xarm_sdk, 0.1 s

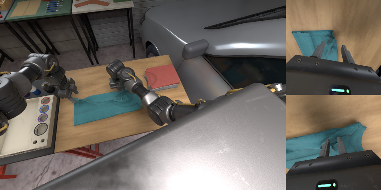R 566 -91 51, 0 0 -100, -21 -98 0, 24. L 633 186 71, 0 0 -100, 91 -41 0, 52. Base. Head -25 60. Camera 110 -28 754, 45 -21 -87, -42 -91 0
right.set_servo_cartesian([566.1, -90.5, 51.5, 179.8, -0.1, -12.4])
right.set_gripper_position(186)
left.set_servo_cartesian([633.4, 185.6, 71.4, -179.8, 0.0, 65.7])
left.set_gripper_position(404)
base.move(0.0, 0.0, 0.0)
head.move(-25.1, 60.0)

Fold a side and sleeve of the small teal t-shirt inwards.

right.set_servo_cartesian([566.3, -90.4, 50.4, 179.8, -0.1, -12.4])
left.set_servo_cartesian([633.6, 185.5, 68.3, -179.8, 0.0, 65.7])
